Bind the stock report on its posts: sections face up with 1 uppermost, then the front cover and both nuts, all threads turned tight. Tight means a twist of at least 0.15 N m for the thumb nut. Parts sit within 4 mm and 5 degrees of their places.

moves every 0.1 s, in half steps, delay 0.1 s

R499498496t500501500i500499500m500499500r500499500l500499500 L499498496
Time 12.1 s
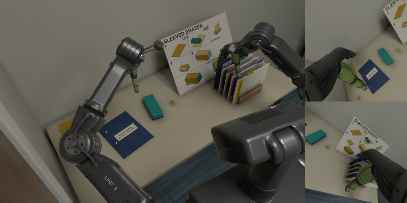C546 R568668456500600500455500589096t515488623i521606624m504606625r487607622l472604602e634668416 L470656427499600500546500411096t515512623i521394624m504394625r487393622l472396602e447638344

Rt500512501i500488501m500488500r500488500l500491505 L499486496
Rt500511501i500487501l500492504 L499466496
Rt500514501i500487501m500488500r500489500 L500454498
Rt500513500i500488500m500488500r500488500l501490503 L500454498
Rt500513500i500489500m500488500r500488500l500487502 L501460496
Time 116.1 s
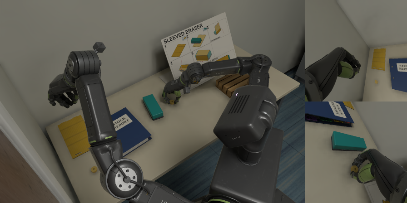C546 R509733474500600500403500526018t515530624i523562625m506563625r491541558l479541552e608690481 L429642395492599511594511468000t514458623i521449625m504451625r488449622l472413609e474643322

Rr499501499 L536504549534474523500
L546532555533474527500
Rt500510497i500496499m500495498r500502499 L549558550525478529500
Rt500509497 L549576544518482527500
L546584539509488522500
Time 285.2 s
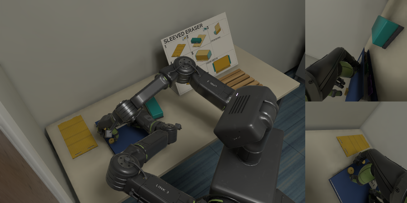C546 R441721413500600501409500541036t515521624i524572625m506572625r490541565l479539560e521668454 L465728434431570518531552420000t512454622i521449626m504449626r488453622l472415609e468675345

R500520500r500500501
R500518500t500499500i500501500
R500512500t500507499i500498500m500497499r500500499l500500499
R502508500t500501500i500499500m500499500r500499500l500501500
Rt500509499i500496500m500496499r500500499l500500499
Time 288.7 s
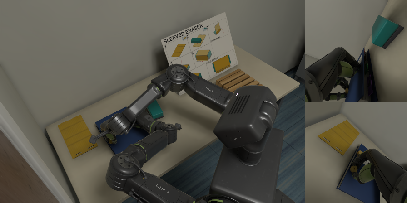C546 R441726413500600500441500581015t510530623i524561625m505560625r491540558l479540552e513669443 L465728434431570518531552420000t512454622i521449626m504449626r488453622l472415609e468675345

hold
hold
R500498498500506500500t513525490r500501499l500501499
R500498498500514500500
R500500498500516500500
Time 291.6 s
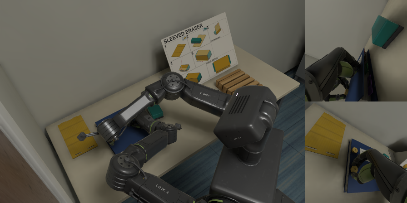C546 R441725413500600500476500597017t513529623i524560625m506562625r490543556l478542551e509670433 L465728434431570518531552420000t512454622i521449626m504449626r488453622l472415609e468675345

Rt500495500i500505500m500504500
Rt502492501i500510500m500509500r500500503l500498504
R500498500t502495501i499510500m500507500r500499504l500499503
Rt502498501i499505500r500498507l501498506
Rr500499504
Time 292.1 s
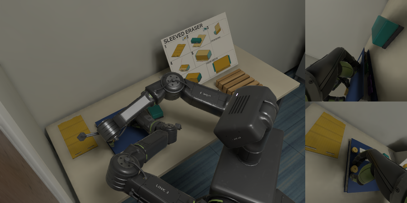C546 R441726413500600500476500597035t514522624i524571625m506571625r490542559l478541554e508670433 L465728434431570518531552420000t512454622i521449626m504449626r488453622l472415609e468675345

Rr500501503l500500503
Rr500500502l500500502
Rr500500502l500500502
Rl501499502
Rr500499501
Rr500499501
Rr500499501
R500498502
hold
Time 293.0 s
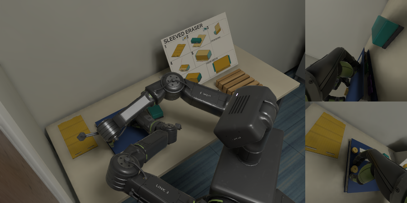C546 R441726413500600500476500597034t515522625i524571625m506572625r490540566l479539559e508670433 L465728434431570518531552420000t512454622i521449626m504449626r488453622l472415609e468675345

hold
hold
R500482500t500499500i500501500m500501500 L501502498e495512495
R500462500500498500500 L505482497e493502489
R502444500500492500500 L521460495e499490494
R503434497500486500500 L540442495i500503499m500502498r500496500e504484501
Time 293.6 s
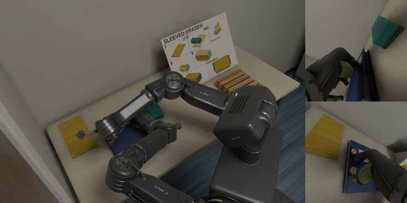C546 R441721413500600500475500597035t515522625i524572625m506572625r490540566l479539559e510667433 L465726434432571517532550420000t512456623i521451625m504450626r488453622l472415609e468674344

R503428497500478500500 L556446495t503495499m500502498e504504509
R502430500500472500500t500494500i500506500m500505500 L562458494l500501500e504522516
R500434500500470500500t500492500i500508500m500508500 L558470493t503501500i500495501m500498499r499495500l500504500e509514521
R500440500500472500500 L548476495t503511501i500491501m500492499r500492500l500510500
R502444500500474500500 L528484498t502518502i501484500m500487500r500487500l500513500
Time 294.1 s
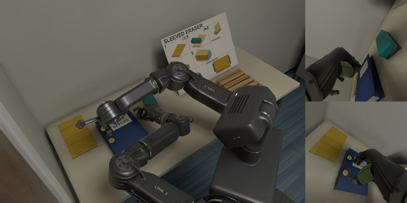C546 R441702413501600500453500588047t515516625i524578625m506578625r490540566l479539559e515658436 L480714432432571517532550420000t513456622i522449626m503447626r487447622l472418609e470675348

R501448498500476500500 L510494498t502516502i501484500m500486500r500491499
R500456498500480500500 Li499490498r500491500
R500464498500484500500 Li499494499
R501480498 L501498498l500501500
Lr500498500
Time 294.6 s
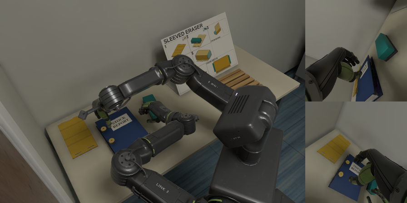C546 R441691413501600500437500578051t515514625i524580625m506580625r490540566l479539559e518654438 L482713432432571517532550420025t515473625i521433625m503432625r488433621l472430609e471675349

Lr500499500
hold
R502498500
hold
L502498500
R501496498
L500498500
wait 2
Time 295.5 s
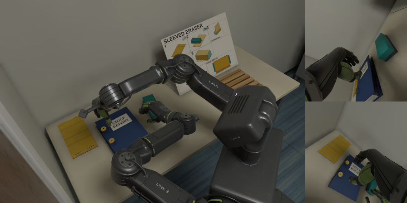C546 R441690413501600500437500578051t515514625i524580625m506580625r490540566l479539559e518653438 L482713432432571517532550420026t515474625i521432625m503432625r488432621l472430609e471675349

hold
hold
hold
hold
hold
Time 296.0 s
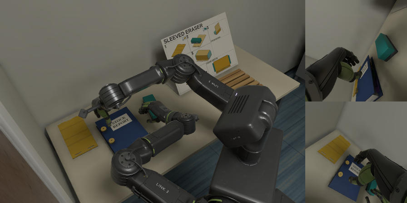C546 R441690413501600500437500578051t515514625i524580625m506580625r490540566l479539559e518653438 L482713432432571517532550420026t515474625i521432625m503432625r488432621l472430609e471675349

hold
hold
hold
hold
hold
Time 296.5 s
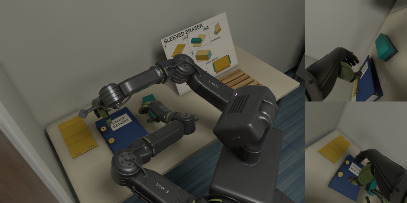C546 R441690413501600500437500578051t515514625i524580625m506580625r490540566l479539559e518653438 L482713432432571517532550420026t515474625i521432625m503432625r488432621l472430609e471675349

done
